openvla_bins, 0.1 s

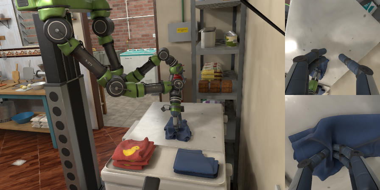R 198 187 1257, 13 95 29, 32 -32 89, 3, tips 0 -14 145, 12 7 146, -12 6 147. L 235 -56 1469, 14 97 20, 98 -16 10, 31, tips 0 24 145, 12 -23 147, -12 -23 147. Base. Camera 598, -9 -95 -30

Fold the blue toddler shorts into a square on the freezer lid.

128 126 127 128 127 127 0 128 128 128 128 128 128 128 128 128 128 128 128 128 128 128 63 128 128 128 128 128 128 128 128 128 128 128 128
